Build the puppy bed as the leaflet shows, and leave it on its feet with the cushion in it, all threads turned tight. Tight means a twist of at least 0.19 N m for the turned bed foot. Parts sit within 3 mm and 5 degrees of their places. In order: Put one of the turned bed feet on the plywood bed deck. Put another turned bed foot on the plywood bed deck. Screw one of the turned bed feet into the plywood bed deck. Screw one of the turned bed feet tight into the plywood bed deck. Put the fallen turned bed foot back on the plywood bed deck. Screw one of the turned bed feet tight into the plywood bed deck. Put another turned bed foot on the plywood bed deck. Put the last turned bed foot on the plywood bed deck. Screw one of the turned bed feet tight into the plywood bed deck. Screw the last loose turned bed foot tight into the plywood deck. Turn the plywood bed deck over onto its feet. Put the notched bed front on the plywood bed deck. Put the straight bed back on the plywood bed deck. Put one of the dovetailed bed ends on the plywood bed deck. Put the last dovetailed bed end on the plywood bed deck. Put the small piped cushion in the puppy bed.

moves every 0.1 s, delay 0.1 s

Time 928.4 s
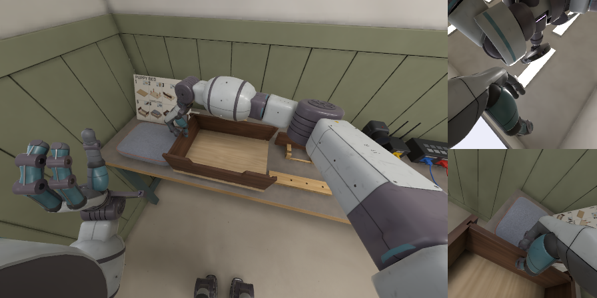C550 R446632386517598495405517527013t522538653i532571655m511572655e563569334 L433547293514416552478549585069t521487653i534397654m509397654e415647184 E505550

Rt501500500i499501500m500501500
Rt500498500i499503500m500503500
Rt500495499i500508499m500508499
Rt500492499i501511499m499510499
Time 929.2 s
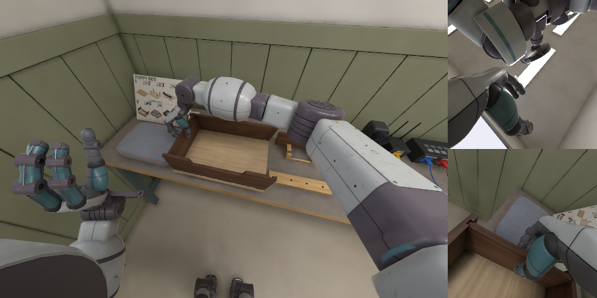C550 R446632386517598495405517527042t522526654i533588655m510589655e563569334 L433547293514416552478549585069t521487653i534397654m509397654e415647185 E505550

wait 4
R500499500
R500498500
R499493500
R497485501
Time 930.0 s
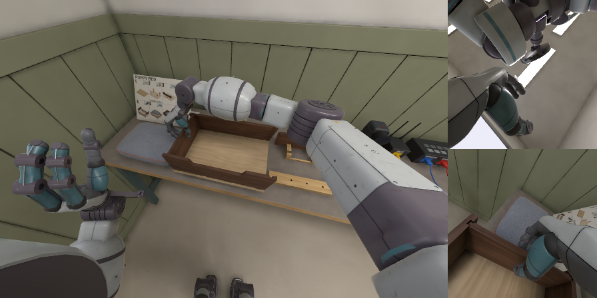C550 R446631386517598495405517527042t522526653i533589655m509589655e563569334 L433547293514416552478549585069t521487653i534397654m509397654e415647184 E505550

R495472502
R495463502t500503500i500498500m500498500
R506462502500503500500t500504500i500499500e508478504
R522468503500507500500t501514498i500494499m500493498e523480502
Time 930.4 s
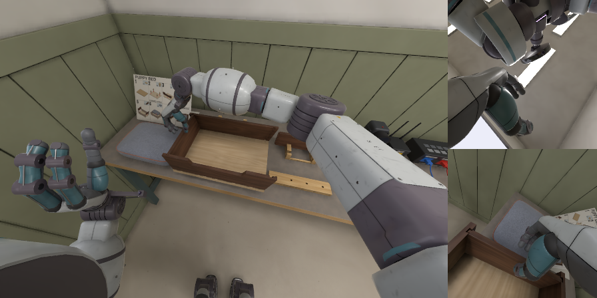C550 R444619387516599495405517528040t522528653i533588655m509588655e563562335 L433547293514416552478549585069t521487653i534397654m509397654e415647184 E505550

R545478504500512501500t500501500i500499500m500499500e545487496
R562486504500516502500i500499500e560494489
R571490505501518502500e567496484
R572493504501518502500e565497480
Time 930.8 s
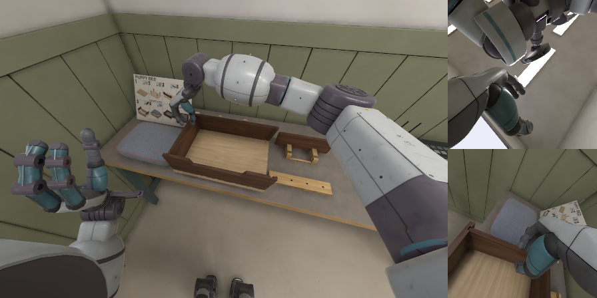C550 R463611388514599493412515545034t522531653i534586654m509586655e586558331 L433547293514416552478549585069t521487653i534397654m509397654e415647184 E505550

R571495504501518501500e563498477
R571495504501518501500e559497474
R571497504500518501500e556498471
R572499504501518501500e553498469
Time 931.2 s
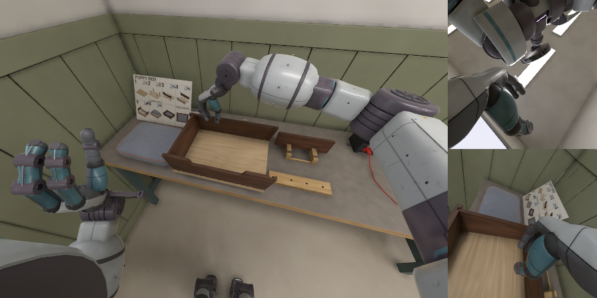C550 R493608390509599492426512566035t522530653i534586654m509586655e611557321 L433547293514416552478549585069t521487653i534397654m509397654e415647184 E505550

R572502504501518501500e550499467
R572506503501518501500e547501465
R571506504501518501500e543501464
R571509504501518500500e540501463
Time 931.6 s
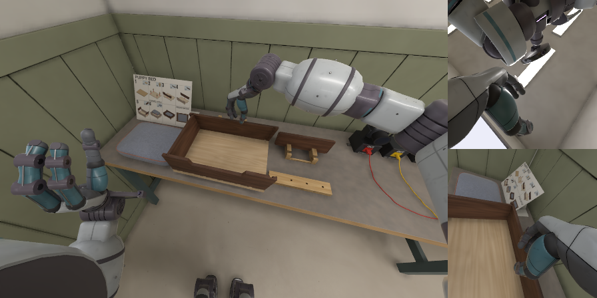C550 R526610392504600492448509585035t522530653i534586654m509586655e631558306 L433547293514416552478549585069t521487653i534397654m509397654e414647184 E505550

R570512504502518500500e536502464
R570513504502518500500e533502463
R569516503502518500500e530503464
R569517503502518500500e527502465
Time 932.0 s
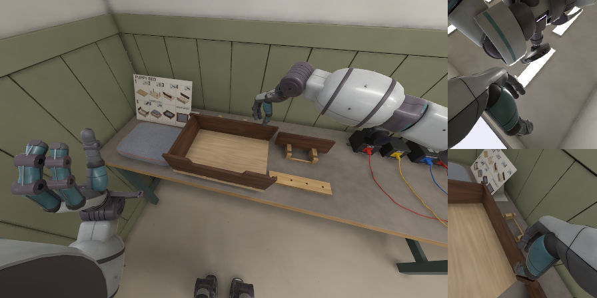C550 R551614393502600494469507595035t522530653i534586654m509586655e645559291 L433547293514416552478549585069t521487653i534397654m509397654e415647184 E505550

R569522503502518500500e523504467
R568521503502517500500e520503468
R567521503502517500500e517503471
R567525503502517499500e515504474
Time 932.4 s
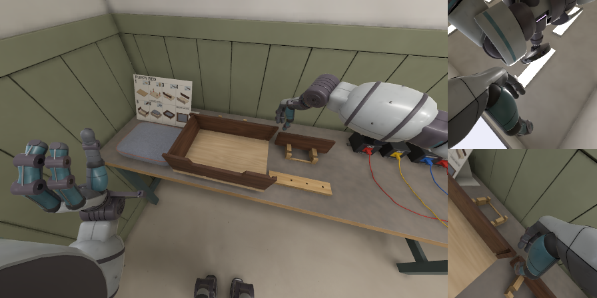C550 R579622395500600496493504600035t522530653i534586654m509586655e653560278 L433547293514416552478549585069t521487653i534397654m509397654e415647185 E505550

R567526503502517499500e512505477
R565524504502517499500e510504479
R555520503502515499500e507503484
R541519501502511499500e505503489
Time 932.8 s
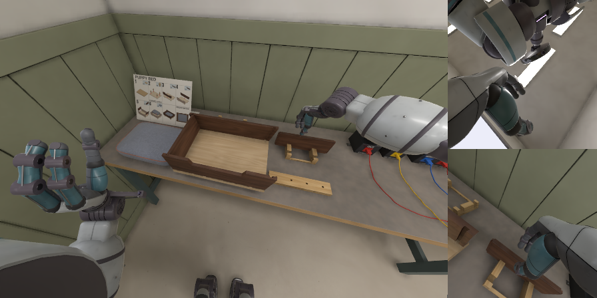C550 R606632396499600498518502598035t522530653i533586654m509586655e658562270 L433547293514416552478549585069t521487653i534397654m509397654e415647184 E505550

R523510501501506499500
hold
hold
hold
